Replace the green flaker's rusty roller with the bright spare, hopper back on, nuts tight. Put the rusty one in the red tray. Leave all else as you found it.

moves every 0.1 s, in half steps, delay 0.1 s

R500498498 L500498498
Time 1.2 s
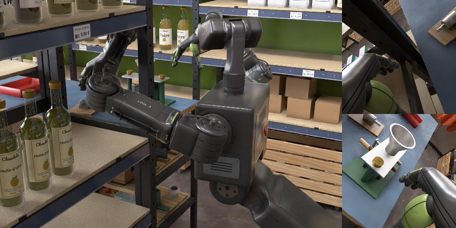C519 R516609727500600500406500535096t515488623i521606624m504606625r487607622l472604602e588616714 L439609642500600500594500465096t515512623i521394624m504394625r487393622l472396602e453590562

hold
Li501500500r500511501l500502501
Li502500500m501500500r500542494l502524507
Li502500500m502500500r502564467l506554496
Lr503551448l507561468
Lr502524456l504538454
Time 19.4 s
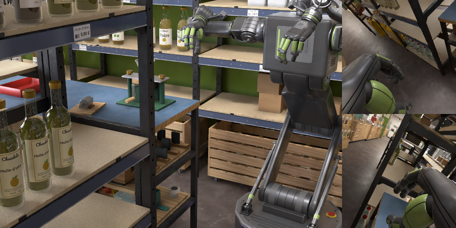C519 R519589714493585448453451427040t515519624i524574625m506575626r490540566l479539560e525586830 L599586653490599505575505566040t515481625i523426626m507426626r490460566l479461560e688570641

B497459503
B497455504
B497450504
B497446504
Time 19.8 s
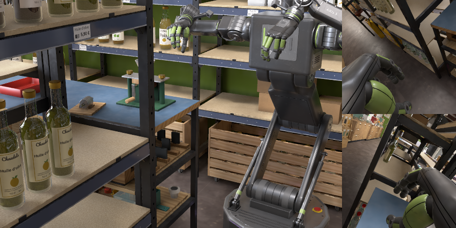C519 R505589725494585448453451426040t515519624i524574625m506575626r490540566l479539560e509586840 L585586665489599504574505567040t515481625i523426626m507426626r490460566l479461560e674570653

L498498502 B497443504
B497441505
B496438505
B496436505
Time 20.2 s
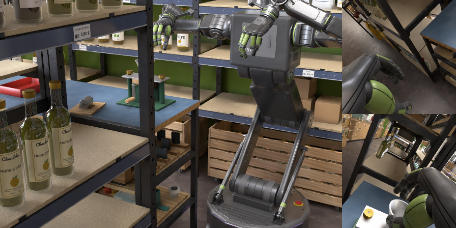C519 R485589739494585448454451425040t515519624i524574625m506575626r490540566l479539560e488586854 L566586680490599504573505568040t515481625i523426626m507426626r490460566l479461560e655570670

R502498502 B496435506
B496434506
B496433505
B496433505
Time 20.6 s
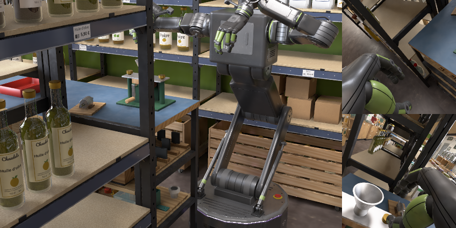C519 R466589753495585448456451425040t515519624i524574625m506575626r490540566l479539560e470586866 L547586695490599504572505569040t515481625i523426626m507426626r490460566l479461560e640570683

B497433506
B497434506
B496436505
B496438505
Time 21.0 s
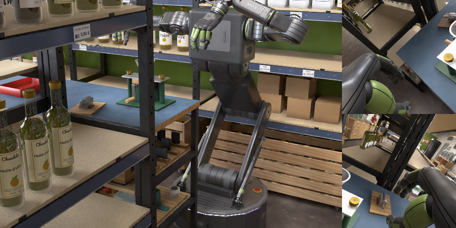C519 R440589769496585448457451424040t515519624i523574625m506575626r490540566l479539560e440586884 L523586713490599504571505570040t515481625i523426626m507426626r490460566l479461560e613570705

B496440505
B497442505
B497445504
B497449504
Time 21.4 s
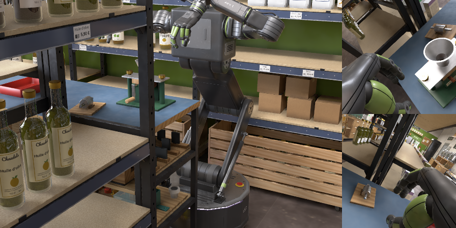C519 R420589782497585447458451423040t515519624i523574625m506575626r490540566l479539560e418586897 L504586727489599504570505571040t515481625i523426626m507426626r490460566l479461560e594570721

B497453504
B497457504
B498461503
B498466502
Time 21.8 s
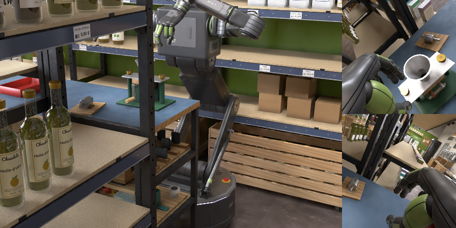C519 R405589792498585447459451423040t515519624i523574625m506575626r490540566l479539560e401586906 L489586737489599503569505572040t515481625i523426626m507426626r490460566l479461560e580570732

B498471502
B498477502
B499482502
B500488501
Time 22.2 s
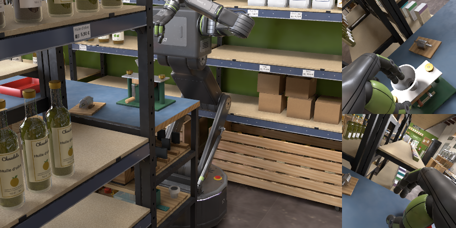C519 R396589797498585447459451423040t515519624i523574625m506575626r490540566l479539560e392586912 L481586743489599503569505572040t515481625i523426626m507426626r490460566l479461560e572570738

B500493500
hold
hold
hold
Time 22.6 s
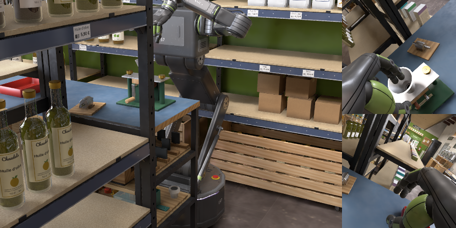C519 R395589798498585447459451423040t515519624i524574625m506575626r490540566l479539560e391586912 L480586744489599504569505572040t515481625i523426626m507426626r490460566l479461560e570570739

hold
hold
hold
hold
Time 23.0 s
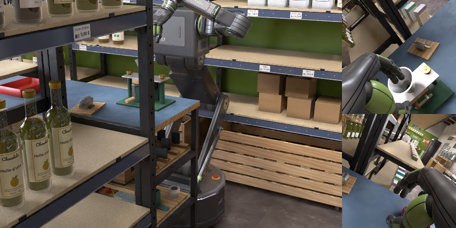C519 R395589798498585447459451423040t515519624i523574625m506575626r490540566l479539560e391586913 L479586744489599503569505572040t515481625i523426626m507426626r490460566l479461560e570570739

hold
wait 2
Re498512494
hold
Re498512494
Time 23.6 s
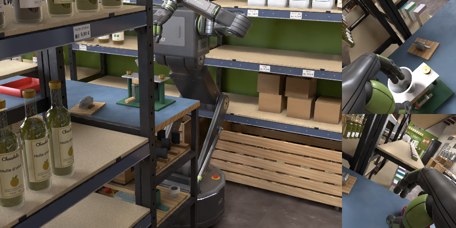C519 R395589798498585447459451423040t515519624i524574625m506575626r490540566l479539560e391588912 L480586744489599504569505572040t515481625i523426626m507426626r490460566l479461560e570570739

Re498514496
Re497520490
hold
Re497522488
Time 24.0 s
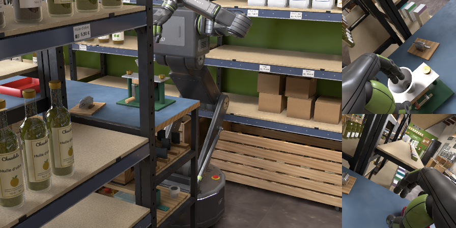C519 R395589798498585447459451423040t515519624i524574625m506575626r490540566l479539560e390591911 L480586744489599504569505572040t515481625i523426626m507426626r490460566l479461560e570571739

Re497526486
Re497526486
Re497528484
R504498500e497530482
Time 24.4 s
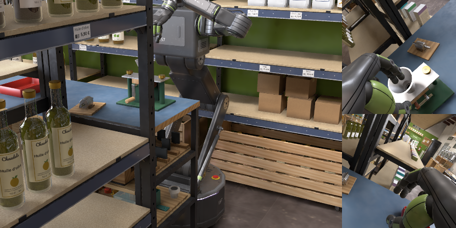C519 R395589798498585448459451423040t515519624i523574625m506575626r490540566l479539560e389597907 L479586744489599503569505572040t515481625i523426626m507426626r490460566l479461560e570570739

Re498534478
Re498540472
Re498546466
Re501550460
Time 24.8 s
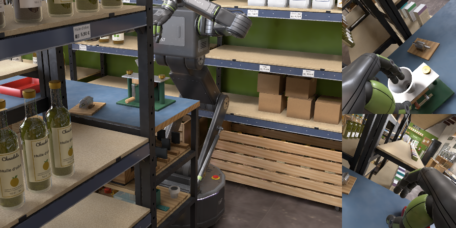C519 R395589798498585447459451423040t515519624i523574625m506575626r490540566l479539560e389603903 L479586744489599503569505572040t515481625i523426626m507426626r490460566l479461560e570570739

Re503552454
R508498495e499540454 L504498498
R521504481504498498500e488504465 L507500490
R534506468508498497500e478468472 L509500483502498500500
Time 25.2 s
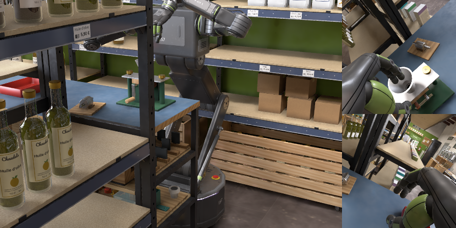C519 R396589797498585448459451423040t515519624i523574625m506575626r490540566l479539560e388612892 L480586743489599503569505572040t515481625i523426626m507426626r490460566l479461560e570571739

R545508457510498497500e473456458 L514502479
R554512448512498495500e473472426 L516506475502498502500
R563516436515496493500e482496384 L518510465504498502500
R571516429519494493500 L521512457504496502500
